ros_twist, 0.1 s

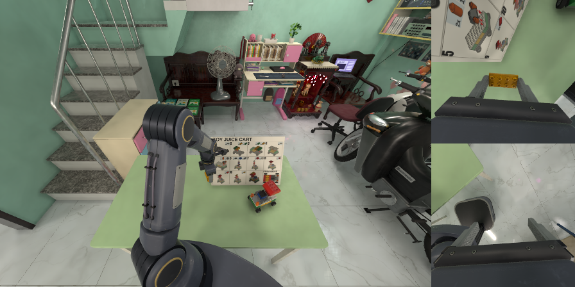R 221 -441 1014, 0 0 -100, -10 -99 0, 110. L 453 254 852, 0 0 -100, -73 -69 0, 63. Base. Camera 48 33 1506, 67 30 -68, 40 -91 0

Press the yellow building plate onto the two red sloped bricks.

right_twist: {linear: {x: 0.000, y: 0.000, z: 0.000}, angular: {x: 0.00, y: 0.00, z: 0.00}}
right_gripper: {position: 0.110}
left_twist: {linear: {x: 0.032, y: -0.266, z: 0.048}, angular: {x: 0.02, y: 0.04, z: 0.03}}
left_gripper: {position: 0.052}
cmd_vel: {linear: {x: 0.000, y: 0.000}, angular: {z: 0.00}}
